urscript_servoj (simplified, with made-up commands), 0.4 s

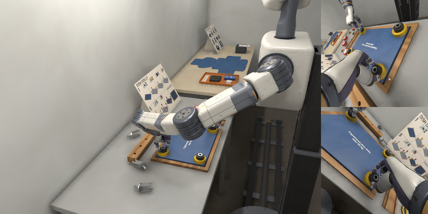R joints 6 45 -58 131 -4 -71 59, 342 -128 54, 0 0 -100, 98 20 0, 15, tips 9 27 123, 19 69 125, 7 44 64, -10 41 57, -22 41 52. L joints 59 30 -79 60 107 -78 -102, 534 157 53, 0 0 -100, 56 83 0, 18, tips 15 -25 124, 14 -71 125, 7 -44 64, -10 -41 58, -21 -40 52. Torso joints 801. Base. Camera 88 1218 847, 35 -83 -44, -93 -37 -4
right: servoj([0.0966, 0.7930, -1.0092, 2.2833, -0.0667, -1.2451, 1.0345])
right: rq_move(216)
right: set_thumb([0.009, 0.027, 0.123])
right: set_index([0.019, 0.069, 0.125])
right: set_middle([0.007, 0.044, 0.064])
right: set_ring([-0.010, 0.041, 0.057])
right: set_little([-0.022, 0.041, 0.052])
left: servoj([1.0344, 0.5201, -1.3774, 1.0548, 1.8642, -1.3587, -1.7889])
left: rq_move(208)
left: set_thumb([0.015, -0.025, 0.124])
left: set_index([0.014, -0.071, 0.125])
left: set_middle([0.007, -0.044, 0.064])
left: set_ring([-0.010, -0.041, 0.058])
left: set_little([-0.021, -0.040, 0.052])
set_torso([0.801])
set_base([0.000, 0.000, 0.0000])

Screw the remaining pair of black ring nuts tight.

right: servoj([0.1027, 0.8130, -1.0149, 2.2848, -0.0478, -1.2099, 1.0095])
right: rq_move(255)
right: set_thumb([0.026, 0.059, 0.110])
right: set_index([0.020, 0.037, 0.112])
right: set_middle([0.007, 0.045, 0.062])
right: set_ring([-0.011, 0.043, 0.056])
right: set_little([-0.021, 0.041, 0.051])
left: servoj([1.0251, 0.5387, -1.3678, 1.0823, 1.8642, -1.3300, -1.7495])
left: rq_move(247)
left: set_thumb([0.018, -0.058, 0.111])
left: set_index([0.021, -0.036, 0.111])
left: set_middle([0.007, -0.045, 0.063])
left: set_ring([-0.011, -0.042, 0.056])
left: set_little([-0.022, -0.042, 0.051])
set_base([0.000, 0.000, 0.0001])
